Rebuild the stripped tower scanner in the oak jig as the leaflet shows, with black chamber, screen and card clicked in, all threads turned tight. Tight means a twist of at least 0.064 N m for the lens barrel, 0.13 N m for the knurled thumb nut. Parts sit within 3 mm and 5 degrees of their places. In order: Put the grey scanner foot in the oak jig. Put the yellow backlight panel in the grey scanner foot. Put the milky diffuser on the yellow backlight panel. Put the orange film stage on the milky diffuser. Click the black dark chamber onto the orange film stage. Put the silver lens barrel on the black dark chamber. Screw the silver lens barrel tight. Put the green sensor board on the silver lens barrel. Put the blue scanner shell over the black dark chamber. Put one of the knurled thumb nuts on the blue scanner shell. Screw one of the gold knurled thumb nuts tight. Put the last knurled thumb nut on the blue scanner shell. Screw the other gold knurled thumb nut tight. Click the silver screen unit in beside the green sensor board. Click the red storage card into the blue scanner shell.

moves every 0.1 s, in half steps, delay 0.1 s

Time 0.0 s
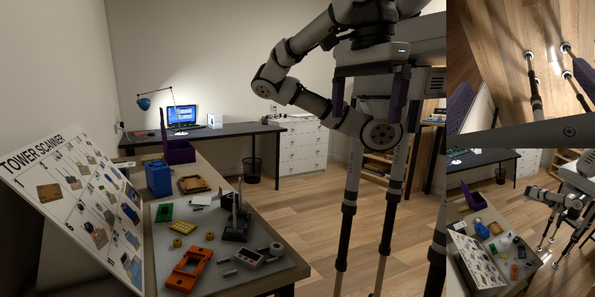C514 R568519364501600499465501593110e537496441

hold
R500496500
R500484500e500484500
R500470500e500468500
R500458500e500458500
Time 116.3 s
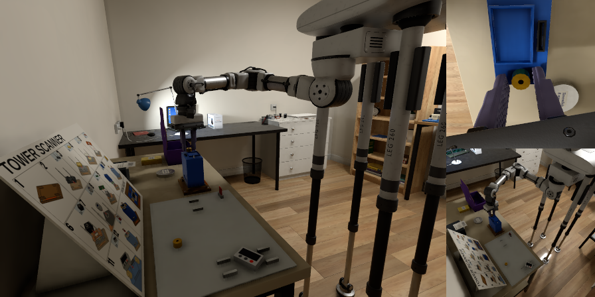C514 R466556461499600501426500433027e534492519

R500500500500396500500
R500498500500394500500
R500500500500394500500
R501500502500394500500
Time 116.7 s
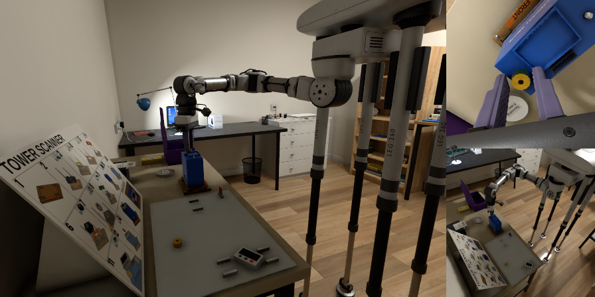C514 R466556461499600500485500401027e535494520

R501500502500394500500e501520504
R498500501500396500500
R498500501500396500500
R500502500500394500500
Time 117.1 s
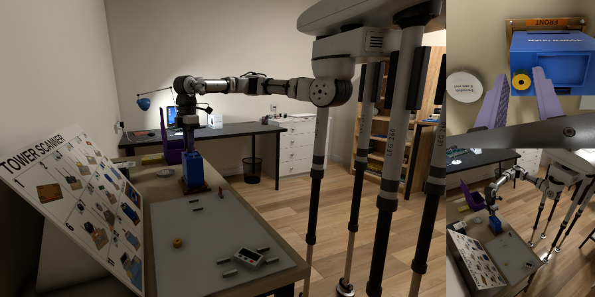C514 R466556461499600499560500420027e535497520

R500500500500394500500
R500500500500394500500
R500500500500394500500
R500500500500394500500
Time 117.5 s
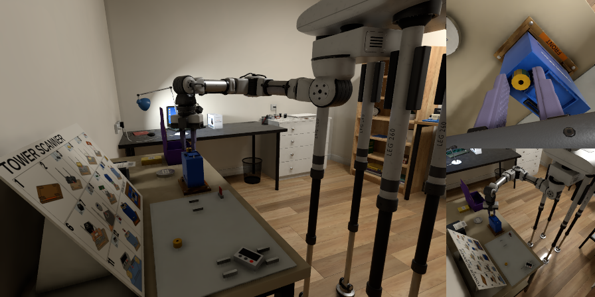C514 R466556461500600499599500486027e534499520

R498500501498396501500
R498500501500396500500
R500500500500394500500
R499500498500394500500
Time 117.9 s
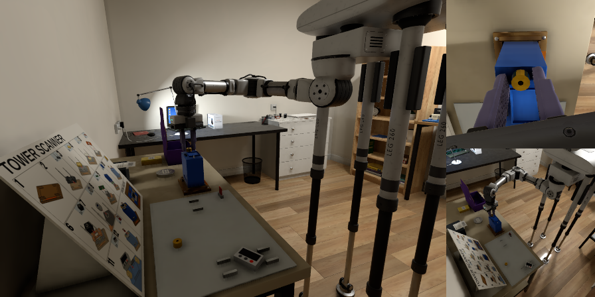C514 R466556461501600499574500568027e534500520

R500500500500394500500
R500500500500402500500
R500500500500438500500
hold
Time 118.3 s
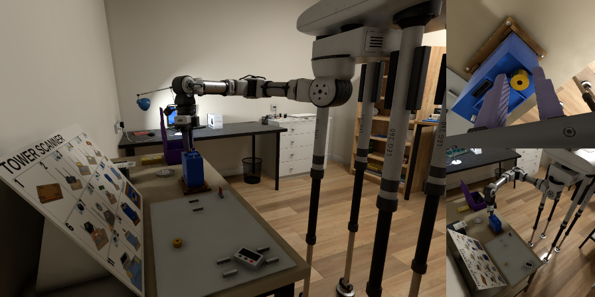C514 R466556461501600500510500600027e534501520

hold
R500500500500500500500
hold
hold
R500500500500500500473
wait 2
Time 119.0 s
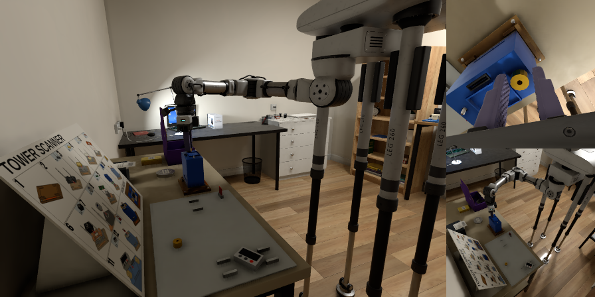C514 R466556461501600500505500600027e534501520

hold
R500500500
hold
R500500500500508500500
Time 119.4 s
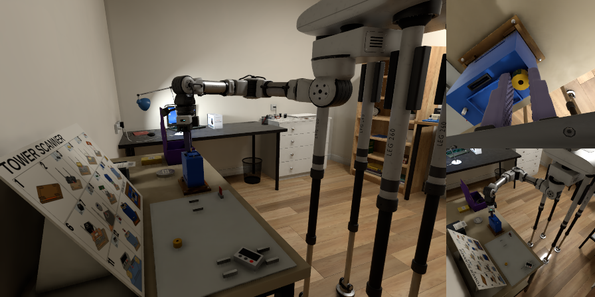C514 R466556461501600500505500600018e533501520

R500500500500544500500
R500500500500584500500e500504500
R501500502500602500500
R501500502498604501500
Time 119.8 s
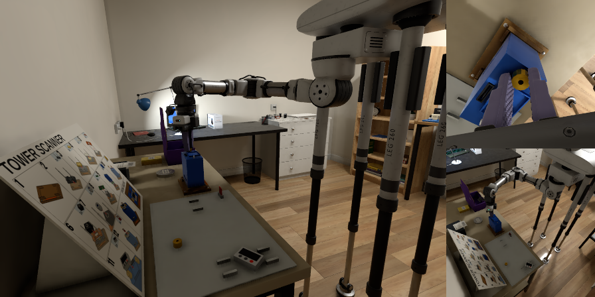C514 R466556461501600500546500589018e533501520

R501500502498606501500
R500500500500606500500
R500500500500606500500
R500500500500606500500
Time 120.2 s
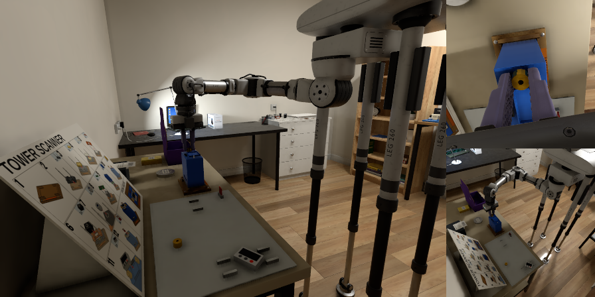C514 R466556461501600499598500521018e534499520

R500500500500606500500e505498505
R500500500500606500500
R500500500500606500500
R500500500500606500500
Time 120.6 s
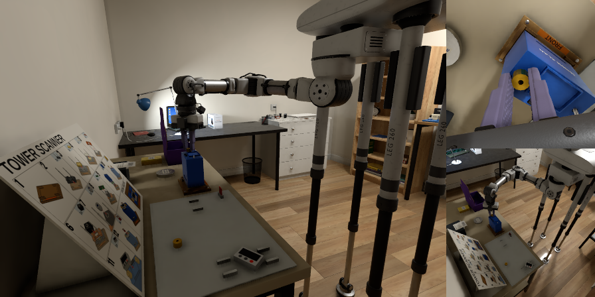C514 R466556461500600499589499454018e534498520

R500500500500606500500
R500500500500606500500
R500500500500606500500e502496501
R500500500500606500500
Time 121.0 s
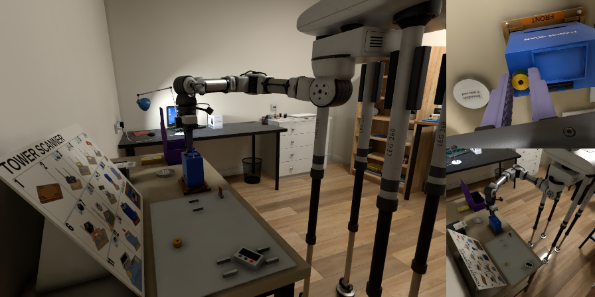C514 R466556461499600499529500404018e535496520

R500500500500606500500
R500500500502606499500
R500500500502606499500
R498500501500606500500e499492498
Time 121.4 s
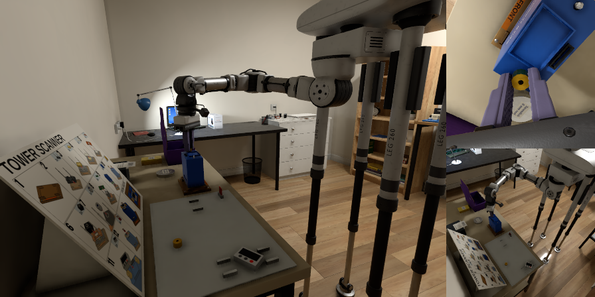C514 R466556461499600500444500417018e535493520

R498500501500606500500
R500500500500606500500
R500500500500606500500
R500500500500604500500e499492498
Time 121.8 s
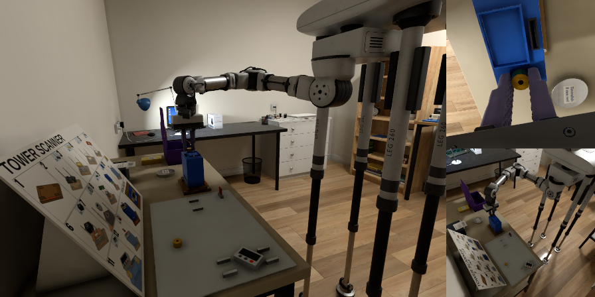C514 R466556461500600501404500472018e534491519

R499502502499604498500
R499502502499598498500
R500502500500562500500
R500502500502524499500
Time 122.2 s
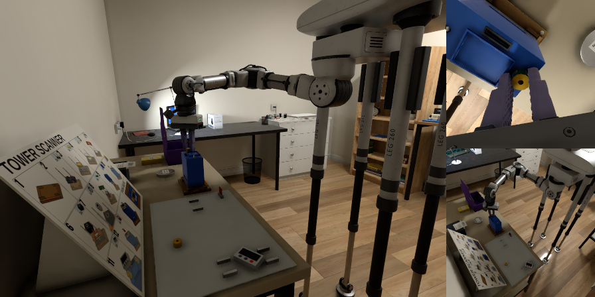C514 R466556461500600501410500545018e534489518

hold
hold
R501500502500500500510
hold
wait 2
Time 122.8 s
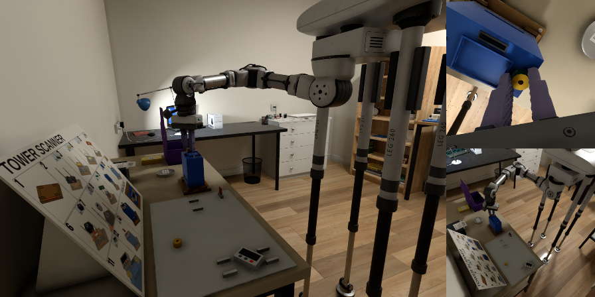C514 R466556461500600501412500547018e534488518

hold
hold
R499500498500492500500
R499500498500456500500
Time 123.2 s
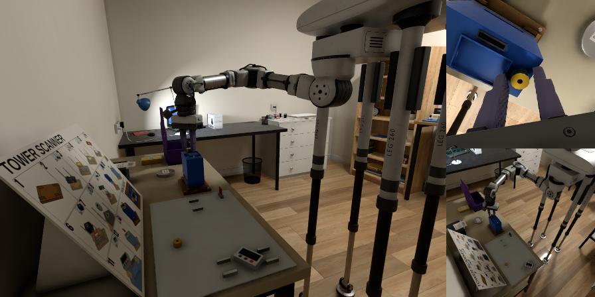C514 R466556461501600501412500547028e534488518

R500500500500416500500
R500500500500398500500
R500500500500396500500
R502500499500394500500
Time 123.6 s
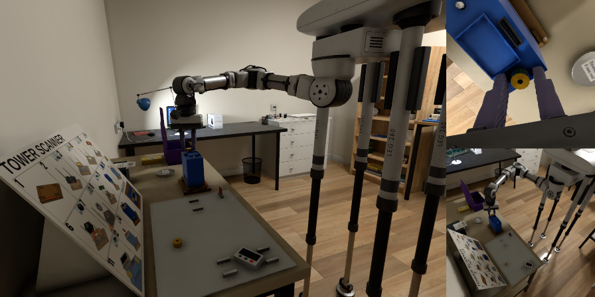C514 R466556461500600501400500497028e534490519

R502498499500394500500e501516504
R501498502500394500500
R501500502500394500500
R500500500500394500500
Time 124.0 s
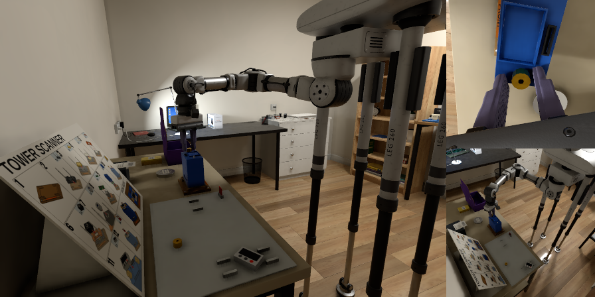C514 R466556461499600501439500420028e535494520

R500500500500396500500
R500500500500396500500
R501500502500394500500
R501500502500394500500
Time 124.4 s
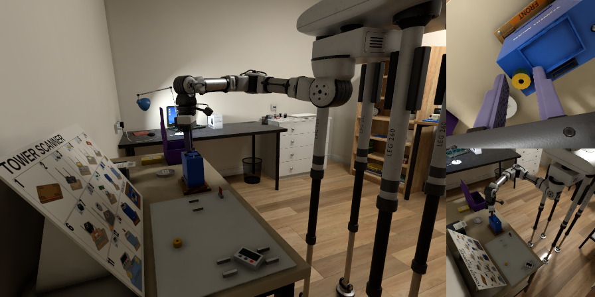C514 R466556461499600500513500401028e535495520

R498500501500394500500
R498500501500394500500
R500500500500394500500
R500500500498396501500
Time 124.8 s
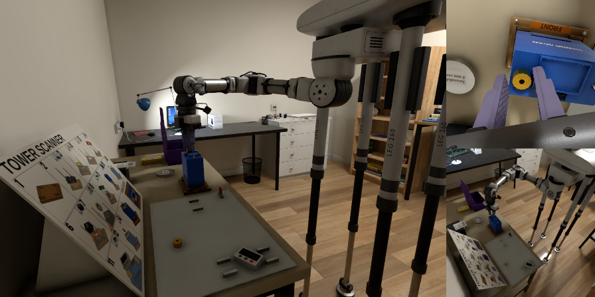C514 R466556461500600500574500433028e535497520

R500500500500396500500
R500500500500394500500
R500500500500394500500
R500500500500394500500e495514497
